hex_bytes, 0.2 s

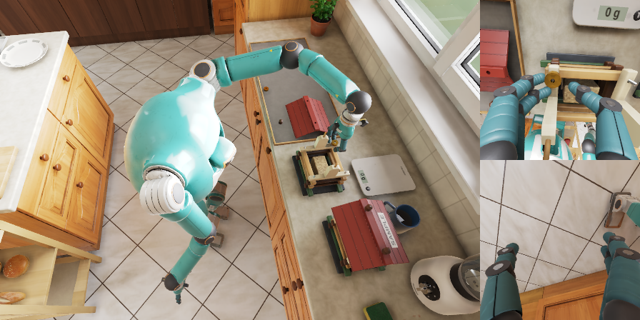R -291 1452 103, 1 100 0, 19 0 98, 126, tips 0 -75 146, 12 74 147, -12 74 147. L 365 836 555, -1 100 0, 15 1 -99, 30, tips 0 22 145, 12 -30 148, -12 -21 146. Base. Camera 1866, 0 86 50, 100 0 0

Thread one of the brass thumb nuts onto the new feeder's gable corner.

8008008008008008000008008008008008008008008008008AB7FE805800800800DEC8008168018008167F9800800800800800800
